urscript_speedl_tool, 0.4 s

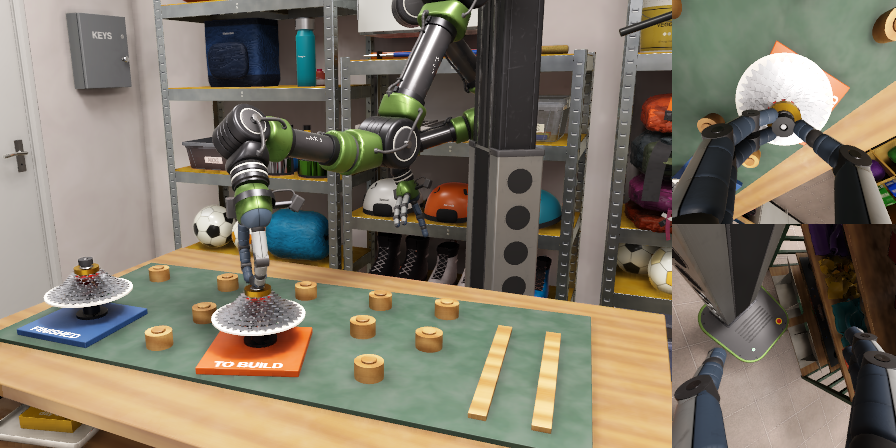R 219 443 1703, 8 82 -56, -58 -42 -70, 126, tips 0 -75 146, 12 74 147, -12 74 147. L -135 317 922, 0 100 1, 32 1 -95, 16, tips 0 18 144, 12 -15 146, -12 -15 146. Base. Camera 1352, 0 24 97, 100 2 0

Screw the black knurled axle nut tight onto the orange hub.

speedl(in_tool([0.000, 0.000, 0.000, 0.00, 0.00, 0.00]), a=5) # right
rq_move(0) # right
set_thumb([0.000, 0.000, 0.000]) # right
set_index([0.000, 0.000, 0.000]) # right
set_middle([0.000, 0.000, 0.000]) # right
speedl(in_tool([-0.003, 0.000, 0.000, -0.01, 0.02, 1.70]), a=5) # left
rq_move(252) # left
set_thumb([0.000, 0.000, 0.000]) # left
set_index([0.000, 0.000, 0.000]) # left
set_middle([0.000, 0.000, 0.000]) # left
set_base([0.000, 0.000, 0.000])
